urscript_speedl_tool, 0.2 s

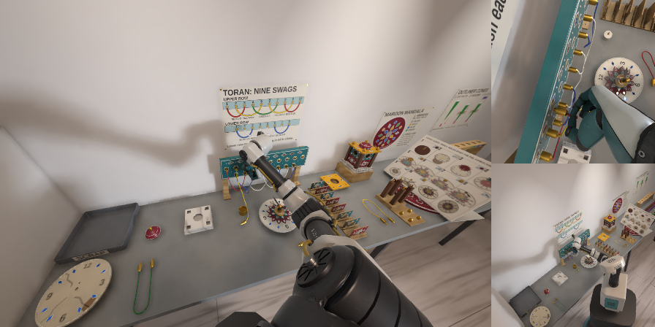R -1 512 642, -71 66 25, 70 71 11, 0, tips 18 35 106, 20 49 107, 7 43 73, -10 40 65, -21 39 59. Base. Head -45 35. Camera 717, 0 58 82, 100 0 0

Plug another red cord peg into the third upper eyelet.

speedl(in_tool([0.011, -0.001, 0.006, 0.00, 0.00, 0.00]), a=5)
rq_move(255)
set_thumb([0.001, 0.034, -0.017])
set_index([0.004, -0.024, -0.019])
set_middle([0.000, 0.000, -0.005])
set_ring([0.000, 0.000, -0.005])
set_little([0.005, -0.005, -0.005])
set_base([0.000, 0.000, 0.00])
set_head([0.00, 0.00])
